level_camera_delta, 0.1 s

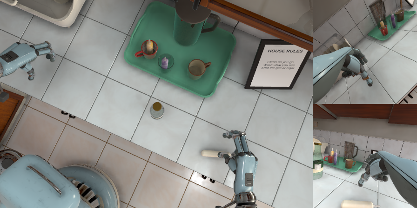R 231 936 -3, -41 80 44, 28 -35 89, 53, tips 16 54 128, 25 124 128, 7 123 127, -9 63 71, -21 61 63. L -392 914 265, -3 98 -18, -59 -16 -79, 75, tips 16 -43 128, 25 -135 128, 7 -135 128, -9 -63 71, -20 -61 63. Camera 1049, 0 99 15, 100 0 0

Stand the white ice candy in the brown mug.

R518521480478496489499t500500500i500500500m500500500r500500500l501500500 L500500500500500500499t500500500i500500500m500500500r500500500l501500500
